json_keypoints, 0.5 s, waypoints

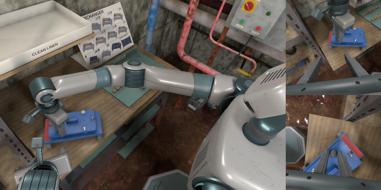R 673 142 91, 0 0 -100, 99 -15 0, 28. L 568 267 199, 52 -37 -77, -58 -82 0, 76. Base. Camera 231 381 848, 24 -61 -75, -87 -48 11
{"right": {"points": [672.0, 142.0, 211.2, 648.9, 146.1, 91.1, 696.1, 138.7, 91.3]}, "left": {"points": [504.9, 311.0, 291.2, 540.2, 227.3, 199.3, 595.5, 305.7, 199.2]}, "base": [0.0, 0.0, 0.000]}

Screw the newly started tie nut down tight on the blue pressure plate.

{"right": {"points": [672.5, 142.1, 211.2, 649.9, 134.8, 91.2, 695.2, 150.0, 91.3]}, "left": {"points": [504.9, 310.5, 291.4, 540.3, 227.0, 199.3, 595.7, 305.4, 199.6]}, "base": [0.3, 0.2, 0.000]}
